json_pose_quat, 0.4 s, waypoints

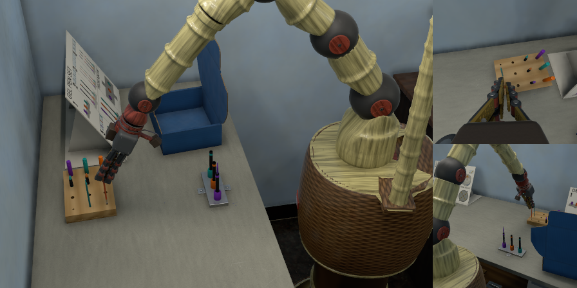R 745 104 136, 45 6 -89, 14 -99 0, 3. Base. Camera 367 1310 1193, 5 -79 -61, -100 -6 0
{"arm": {"position": [0.745, 0.104, 0.136], "rotation": [0.015, -0.969, -0.071, -0.236], "gripper": 0.003}, "base": [0.000, 0.000, 0.000]}

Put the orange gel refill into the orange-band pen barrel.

{"arm": {"position": [0.645, 0.069, 0.244], "rotation": [0.013, -0.965, -0.110, -0.238], "gripper": 0.000}}
